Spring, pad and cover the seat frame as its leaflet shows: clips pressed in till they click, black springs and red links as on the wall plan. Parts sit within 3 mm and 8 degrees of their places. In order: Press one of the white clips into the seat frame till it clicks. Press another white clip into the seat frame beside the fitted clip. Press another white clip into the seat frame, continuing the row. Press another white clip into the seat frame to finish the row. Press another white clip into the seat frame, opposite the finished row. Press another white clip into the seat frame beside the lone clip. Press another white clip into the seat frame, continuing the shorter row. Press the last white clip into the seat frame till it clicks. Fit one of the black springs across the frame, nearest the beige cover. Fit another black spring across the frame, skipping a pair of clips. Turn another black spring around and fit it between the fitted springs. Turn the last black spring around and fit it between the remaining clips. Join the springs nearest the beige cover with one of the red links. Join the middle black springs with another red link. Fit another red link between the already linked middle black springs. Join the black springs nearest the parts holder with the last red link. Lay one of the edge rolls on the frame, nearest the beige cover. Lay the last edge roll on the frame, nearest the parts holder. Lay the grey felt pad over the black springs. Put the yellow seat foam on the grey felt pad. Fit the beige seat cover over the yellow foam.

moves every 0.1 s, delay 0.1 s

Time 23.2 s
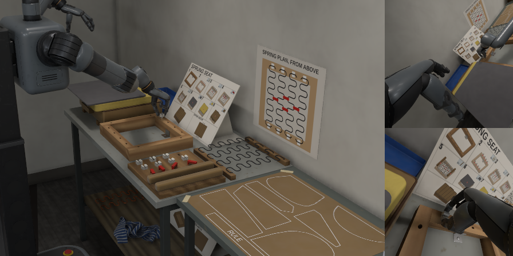C522 R466724851502600499597499523007t519530623i525562625m506545563r486543556e435655756 L366641907517598502402517492096t517513622i529394623m506393625r482393621e293655854

Rt504525490
hold
R499500500
hold
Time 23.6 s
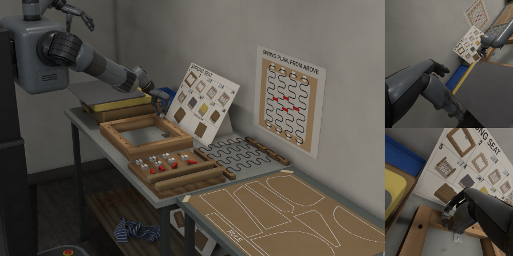C522 R466724851501600499597499523006t517531623i525562625m506545563r486543556e435655756 L366641907517598502402518492096t517513622i529394623m506393625r482393621e293655854

hold
R499503500500505499500t506526490i498473487
R498506501500508499500
R499508501500506500500
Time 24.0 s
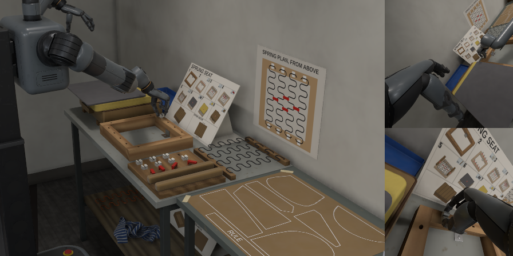C522 R466725851502600499598498519006t517531623i525562625m506545563r486543556e434655757 L366641907517598502402517492096t517513622i529394623m506393625r482393621e293655854

R499509501
R499511500t507527489i498472486
R500514500e496499504
hold
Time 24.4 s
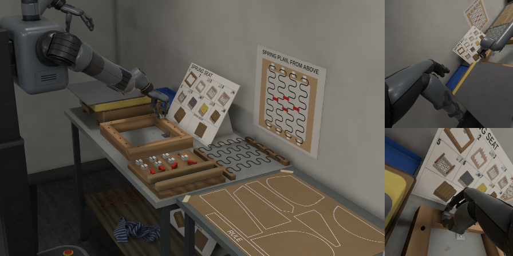C522 R465727851503600499599497515006t516531623i525561624m506545563r486543556e431655760 L366641907518598502402518492096t517513622i529394623m506393625r482393621e293654854

Rt504527490i498474488
R499512500499500501500
hold
R500511499t504520493i498480491
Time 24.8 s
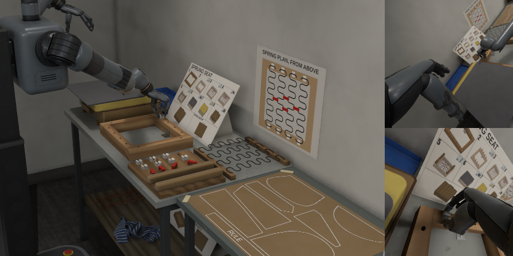C522 R465727851503600500599497515005t514531622i525561624m506545563r486543556e431654760 L366641907518598502402518492096t517513622i529394623m506393625r482393621e293655854

R500504499t502507499i500493498
R500498499t501499500i500501500
R500497500t500498500
R499496500t500498500i500501500
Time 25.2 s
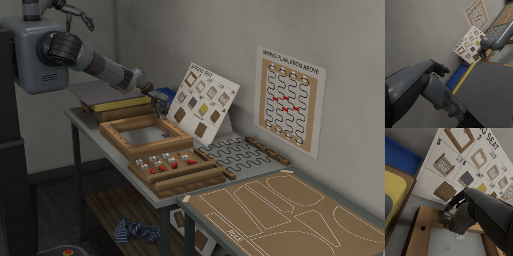C522 R465726851502600499599498515008t514530623i525564625m506545563r486543556e432654760 L366641907517598502402517492096t517513622i529394623m506393625r482393621e293655854

R499486496t500498500i500501500
R500477490t501494500i501505500m500500502r500499502
R503481472500499500500t502492501i501507500m500499506r500499505
R506490454m500498507r500499505e534506451
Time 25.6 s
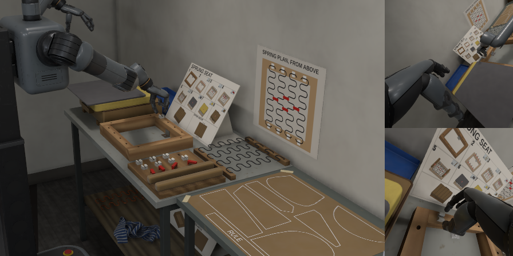C522 R465719846502600499599498516016t515524623i525569625m506544566r487542558e440654752 L366641908518598502402518492096t517513622i529394623m506393625r482393621e293654854

R508497444500499501500m500499507r500499505e531506443 L502500499
R507499443m500500506r500499505e523505443
R506501442499498501500r500499505e518503443
R504501444499498501500e514500444 L498500500
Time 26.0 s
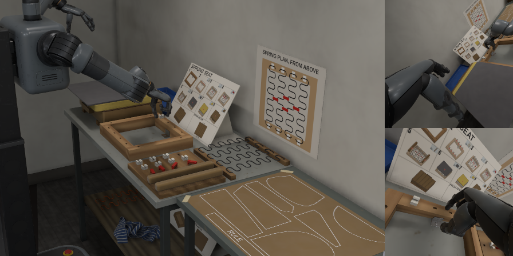C522 R468718825502600500598498518021t516521624i526572625m506543573r487541564e449656733 L367641907517598502402518492096t517513622i529394623m506393625r482393621e293654854

R505501444500498501500e510497444
R506501444e506494444
R506501442499499501500e502490444
R506501443499499501500e499486445
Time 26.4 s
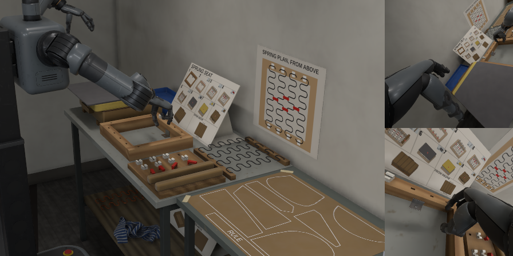C522 R471718801501600501598499520021t516520624i526572625m506544574r487540566e454655708 L366641907517598502402518492096t517513622i529394623m506393625r482393621e293655854

R506501443500498501500e497481445
R506500443e494477447
R506500445500499501500e491474451
R505501447e488473456
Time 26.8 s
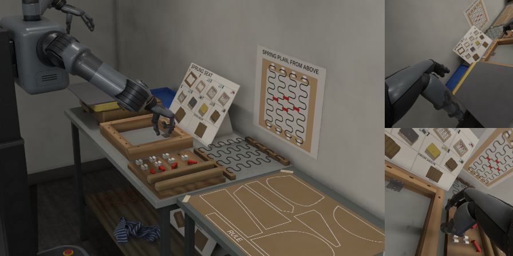C522 R473718776501600501597499522021t516520624i526572625m506544574r487540566e453647685 L366641907517598502402518492096t517513622i529394623m506393625r482393621e293655854

R504505454500499500500e488475464
R504510464500499500500
R503516478
R501518490
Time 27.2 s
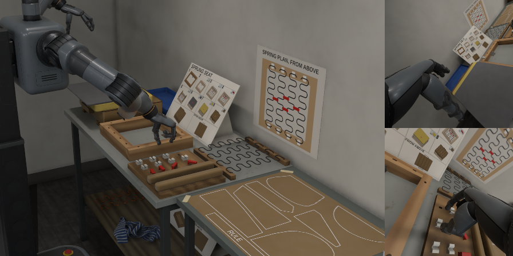C522 R475721758500600501597500524021t516520624i526572625m506544574r487540566e448637669 L366641907518598502402518492096t517513622i529394623m506393625r482393621e293655854

R500512497
hold
hold
R500500500
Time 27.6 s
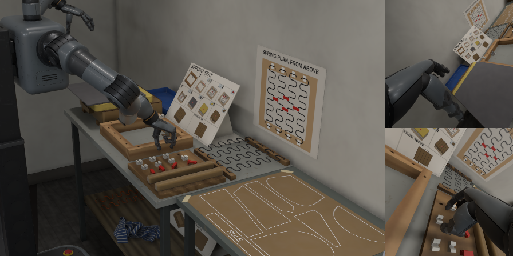C522 R475725757500600501597500524021t516520624i526572625m506544574r487540566e447638668 L366641907517598502402517492096t517513622i529394623m506393625r482393621e293655854

R500501500t501503500i500498500
R500506501500499500500t501506500i500496500
R500512501i500496500
R500516500500500501500t500505500i500496500
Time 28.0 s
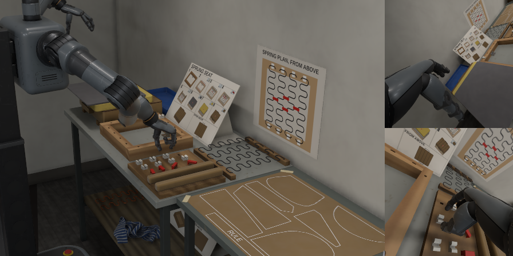C522 R475727757500600501597500525016t517524624i526569625m506544574r487540566e446639668 L366641907517598502402518492096t517513622i529394623m506393625r482393621e293655854

R500516500t500504500i500496500
R500512500t500504500i500496500
R501508500t500504500i500495500
R500504500t500504500i500495500
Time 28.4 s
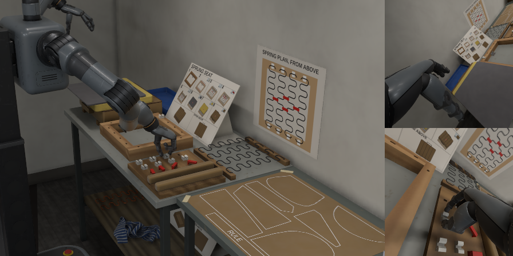C522 R475732757499600501597501524009t517529624i525565625m506544574r487540566e446643670 L366641907517598502402518492096t517513622i529394623m506393625r482393621e293655854

Rt501505499i500495499
R500501499t502515495i499486494m500500498r500500498
Rt503524491i498477490m500500497r500500497
Rt503525490i498476489m500500497
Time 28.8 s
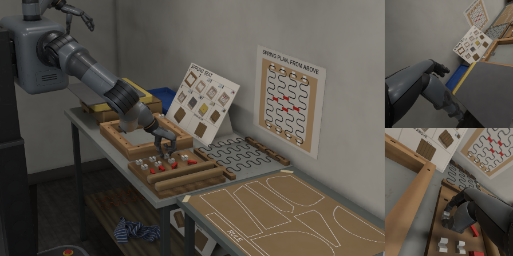C522 R475733757499600501597501524006t516531623i525562624m506544573r487541565e446643670 L366641907517598502402518492096t517513622i529394623m506393625r482393621e293655854

Rt504526490i498475489m500500497r500500497
R500498500t506525490m500500497r500500497
R500488500m500500497
R500475502m500500497r500500497
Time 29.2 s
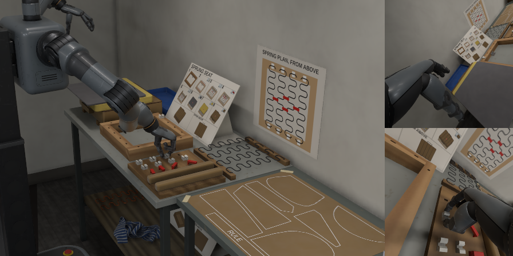C522 R475733757499600501597501524004t514532623i525562624m506544569r487541562e446643670 L366641907517598502402518492096t517513622i529394623m506393625r482393621e293655854

R500467513e508486502
R500466526m500500497r500501497e512494513
R499479540e514509526
R499493551
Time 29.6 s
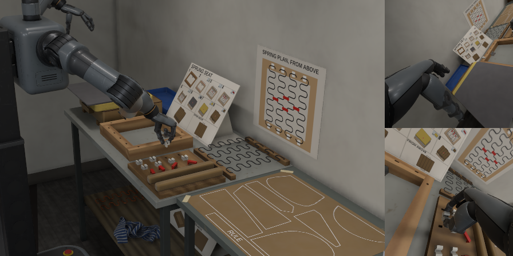C522 R475719765499600501597500524004t514532623i525562624m506544566r487541558e448639671 L366641907517598502402518492096t517513622i529394623m506393625r482393621e293654854

R500500555t508524491m500501498r500501499
R500501555
R499501553e507518549
R498501554e505514551
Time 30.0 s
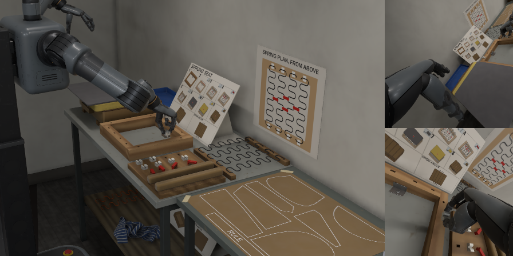C522 R475719791499600500597501524005t515532623i525562624m506545564r487542557e454651695 L366641907517598502402517492096t517513622i529394623m506393625r482393621e293654854

R499501554e502512551
R499501554501500499500e499510551
R499501553e496506551
R499501551e492504550
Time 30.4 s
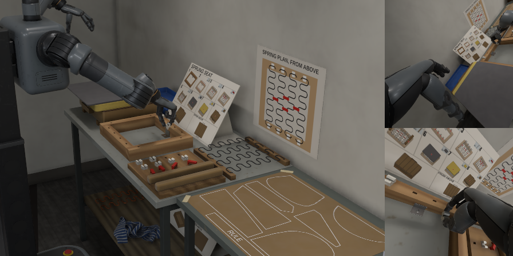C522 R474720811499600501597501524005t515532623i525562624m506545564r487542557e454655712 L366641907517598502402517492096t517513622i529394623m506393625r482393621e293655854

R499501547e490501547
R500500541t508525490r500501499e490499542
R500500534e490498534
R500500526e491498526
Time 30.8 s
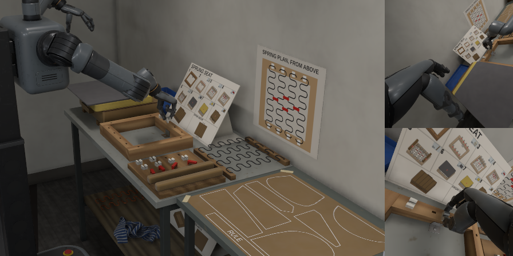C522 R474721831499600500597501524005t515532623i525563624m506545564r486543557e450655733 L366641907517598502402517492096t517513622i529394623m506393625r482393621e293654854

R500500514
hold
hold
hold
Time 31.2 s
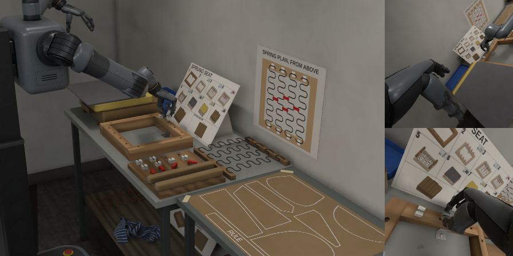C522 R474721836500600501597500524005t516532623i525563624m506545564r486543556e448655740 L366641907517598502402518492096t517513622i529394623m506393625r482393621e293654854

hold
hold
R500502501497500498500
R500504501495500496500
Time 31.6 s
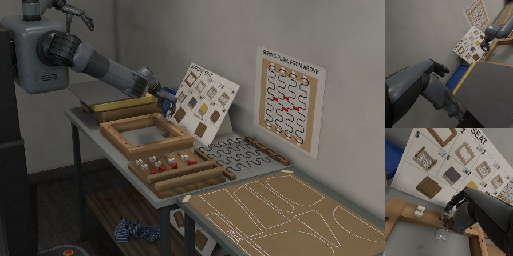C522 R474721836500600501597500524005t516532623i525563624m506545564r486543556e448655740 L366641907517598502402518492096t517513622i529394623m506393625r482393621e293654854

R500505501496500497500
R500505500
R500505499
R500505499t508525490i498474488
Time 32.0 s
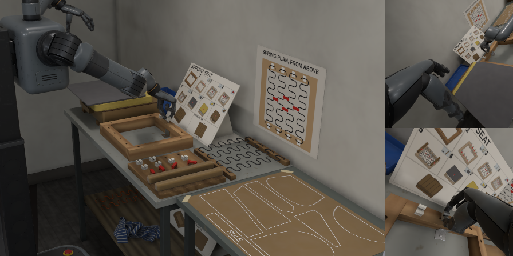C522 R474723837503600496597498524005t516532623i525563624m506545564r486543556e446655743 L366641907517598502402518492096t517513622i529394623m506393625r482393621e293654854

hold
hold
hold
R500501499
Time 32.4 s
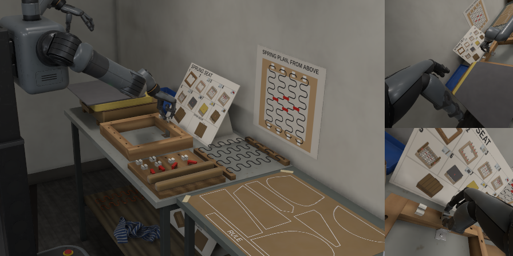C522 R474723837504600496597498525005t517532623i525563624m506545564r486543556e446655743 L366641907518598502402518492096t517513622i529394623m506393625r482393621e293654854

R500498499499501500500
R499497501496501498500
R498497503492501496500
R498500502
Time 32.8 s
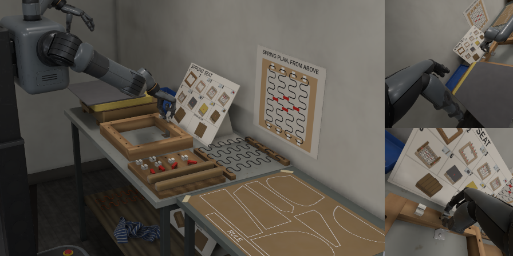C522 R474723837505600492597497524006t517532623i525563624m506545564r486543556e445655744 L366641907517598502402517492096t517513622i529394623m506393625r482393621e293655854

R499503501
R500504499
R500503499500500500500
hold
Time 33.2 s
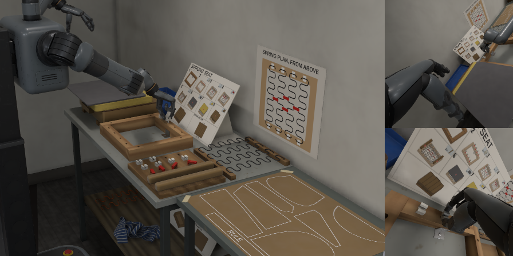C522 R473724837507599488597496523006t517532623i525563624m506545564r486543556e443654748 L366641907517598502402518492096t517513622i529394623m506393625r482393621e293654854

R500501500
hold
hold
R500503500500504500500t506526489i498473487
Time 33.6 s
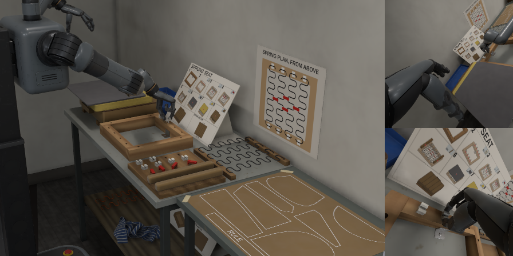C522 R473724837507599488597496523006t518532623i525563624m506545564r486543556e443654748 L366641907517598502402518492096t517513622i529394623m506393625r482393621e293654854

R499507500500508499500
R499509501500506499500t506527489i498472487
R499511500
R499513500
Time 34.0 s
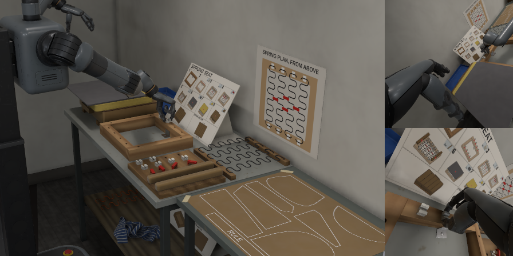C522 R473726837507599488599495516005t516532623i525562624m506545564r486543556e440655751 L366641907518598502402518492096t517513622i529394623m506393625r482393621e293654854

R500514500
R500514500t505527489
hold
hold
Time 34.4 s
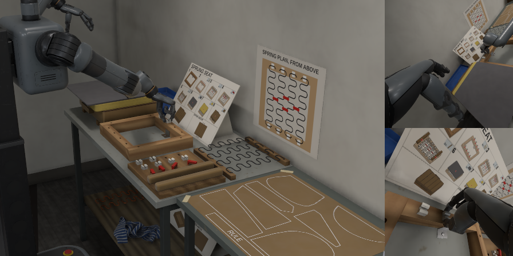C522 R473727837508599488599494516005t514533622i525562624m506545564r486543556e439656751 L366641906518598502402518492096t517513622i529394623m506393625r482393621e293654854

hold
R500505499t505520493i498479492
R500498499t502507498i500493498e506497497
R500498500t500499500i500500499
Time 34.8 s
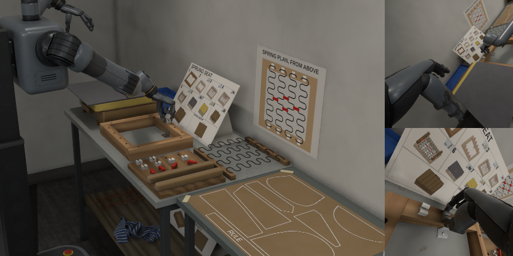C522 R473727837507599488599495516005t514533622i525563625m506545564r486543556e439656751 L366641907518598502402518492096t517513622i529394623m506393625r482393621e293655854

R500496500t500499500i500501500
R498486497t500499500i500502500
R498477492t500499500i500502500
R497481475501499501500t500493500i500505500m500500502r500499502
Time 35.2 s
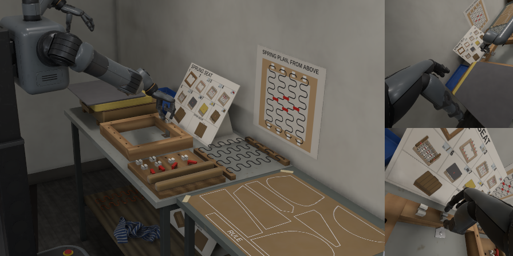C522 R473722836507599488599495516008t513531622i525565625m506545564r486543556e442654750 L366641907517598502402518492096t517513622i529394623m506393625r482393621e293655854

R496490459502499502500t502491500i501506500m500499505r500498505
R495496448502499502500t503492501m500500506r500497506e521504445 L502500499
R494499445502499502500m500500506r500498507e517502443
R493501445501499502500m500500506r500499505e511501444
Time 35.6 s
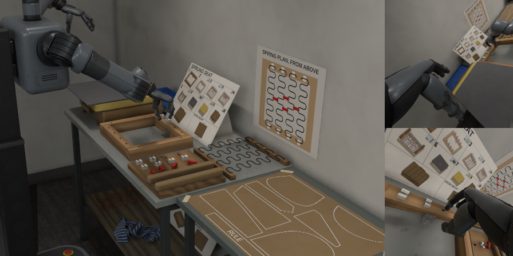C522 R471718819505599491598496518020t515522623i526571625m506544569r487541562e450656732 L367641907517598502402518492096t517513622i529394623m506393625r482393621e293654854

R492501447501498502500i500501500r500500504e506499445 L498500500
R493501447501498501500t501500500m500500503e503495445
R494501446502499502500e500491445
R493501446502499502500e497488445
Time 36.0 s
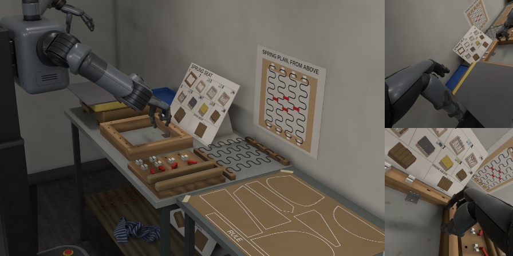C522 R468718796504600494598497520021t516521623i526572625m506544574r487540566e454655707 L366641907518598502402518492096t517513622i529394623m506393625r482393621e293654854

R493501445502499502500e494484446
R493501446502498502500e491479447
R494500447e489474449
R494500449501499502500e487471454
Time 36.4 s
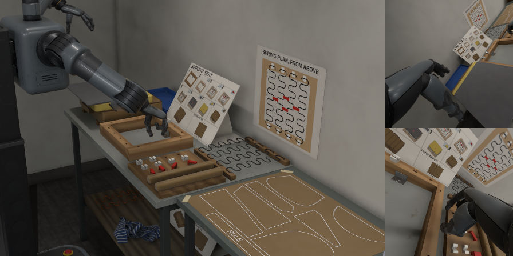C522 R465718770502600498597499522021t517521623i526572625m506544575r487540567e450645678 L366641907517598502402518492096t517513622i529394623m506393625r482393621e293654854

R494502450502499502500e485467457
R495506458502499501500
R496510467501499501500
R498516480
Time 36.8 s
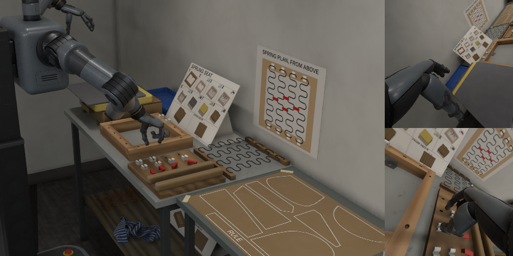C522 R463719753500600501597500524021t517521623i526572625m506544575r487540567e445635665 L366641907517598502402518492096t517513622i529394623m506393625r482393621e293655854

R499518492
R500512497
hold
R500500500
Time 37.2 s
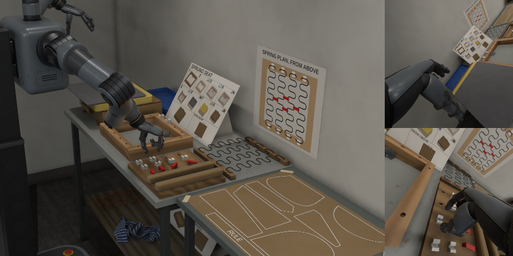C522 R463725749499600501597501524021t517521623i526572625m506544575r487540567e443635663 L366641907517598502402517492096t517513622i529394623m506393625r482393621e293655854

hold
R500501500t500503500i500499500
R500506501t500505500i500496500
R500512501
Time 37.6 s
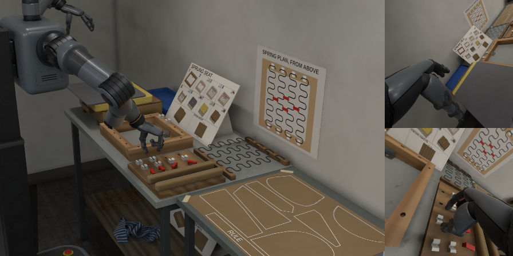C522 R463725749499600501597501524019t517522623i526571625m506544575r487540567e443635663 L366641907517598502402518492096t517513622i529394623m506393625r482393621e293655854

R500515500t500504500i500496500
R499515500t500504500i500496500
R499512500
R499508500t500503500i500496500
